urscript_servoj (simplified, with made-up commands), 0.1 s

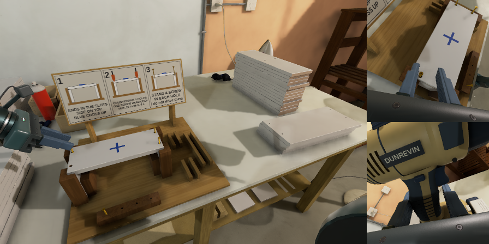R joints -38 64 86 92 42 -52 -124, 295 -815 419, 63 -76 -13, -65 -43 -62, 50. L joints 64 37 -48 82 -88 78 -39, 571 126 184, 16 -65 -74, -96 -26 2, 31. Torso joints 388. Base. Head -22 36. Camera 112 -35 513, 76 -30 -58, -37 -93 0
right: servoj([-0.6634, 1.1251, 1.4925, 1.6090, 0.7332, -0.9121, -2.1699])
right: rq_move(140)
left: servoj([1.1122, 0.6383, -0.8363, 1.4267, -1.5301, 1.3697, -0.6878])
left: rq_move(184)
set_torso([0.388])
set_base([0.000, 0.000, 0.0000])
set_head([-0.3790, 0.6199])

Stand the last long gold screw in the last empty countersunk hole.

right: servoj([-0.6665, 1.1267, 1.5013, 1.6180, 0.7293, -0.9194, -2.1780])
right: rq_move(163)
left: servoj([1.0766, 0.7005, -0.8218, 1.6178, -1.5284, 1.3476, -0.5613])
set_base([0.000, 0.000, 0.0001])
set_head([-0.3787, 0.6214])
